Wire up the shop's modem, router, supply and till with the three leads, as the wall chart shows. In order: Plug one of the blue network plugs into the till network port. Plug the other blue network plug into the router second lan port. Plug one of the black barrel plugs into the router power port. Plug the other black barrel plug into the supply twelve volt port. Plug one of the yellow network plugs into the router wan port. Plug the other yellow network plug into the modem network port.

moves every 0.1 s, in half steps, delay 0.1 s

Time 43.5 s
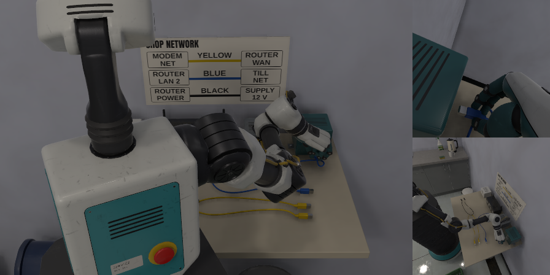C536 R581737555508598517598496480007t513537624i525559626m506559626r490543556l478542551e535685471

R495496515500504500500
R498494511
R498494507
R498496505
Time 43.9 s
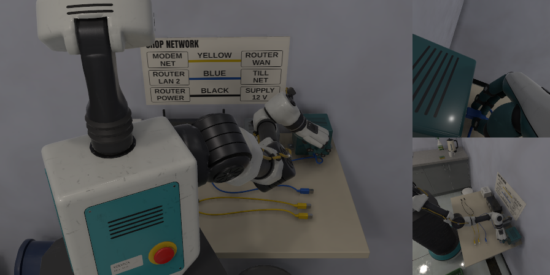C536 R581737557508598517598496478007t513537624i525559626m506559626r490543556l478542551e532683476

R497496508t504522492i497489496m500489495
Rt505524490i497487495m500487494
Rt506526489i497486494m499486493
hold
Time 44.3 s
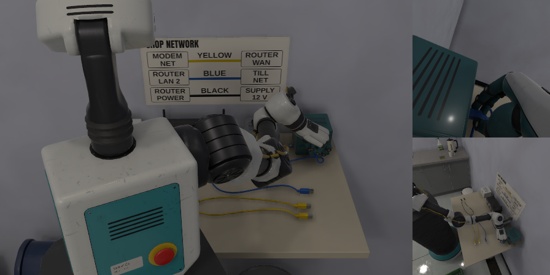C536 R581737558508598516597496478007t512538624i524558626m507560626r490543556l478542551e531682477

R493494505
R493494505
R494494507
R494496511
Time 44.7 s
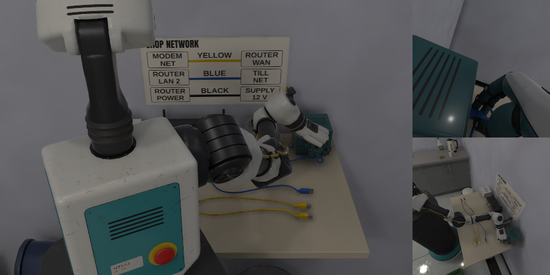C536 R581737558508598516597496478006t511538624i524558626m505560626r490543556l478542551e531682477

R492494514
R489494517
R490494519
R490494523
